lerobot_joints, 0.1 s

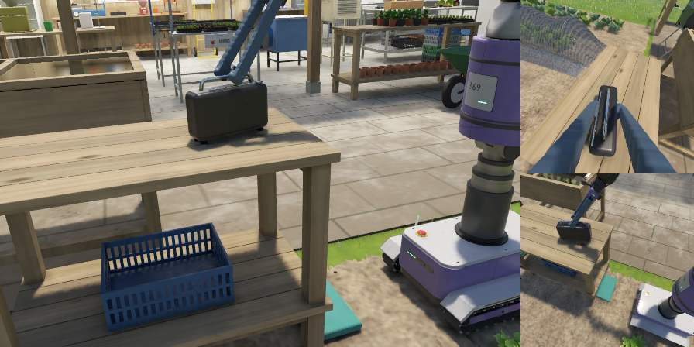R joints 15 43 95 64 19 90, 986 -125 943, 58 16 -80, 29 -96 2, 56. Torso joints 164. Camera 1306 1129 1160, -29 -88 -39, -95 32 -3
{"j1.pos": 14.8, "j2.pos": 43.3, "j3.pos": 95.2, "j4.pos": 64.3, "j5.pos": 19.3, "j6.pos": 89.8, "grip.pos": 29, "t1.pos": 164.1}

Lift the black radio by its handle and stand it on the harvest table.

{"j1.pos": 15.5, "j2.pos": 39.9, "j3.pos": 97.6, "j4.pos": 64.6, "j5.pos": 20.0, "j6.pos": 89.2, "grip.pos": 35, "t1.pos": 164.2}
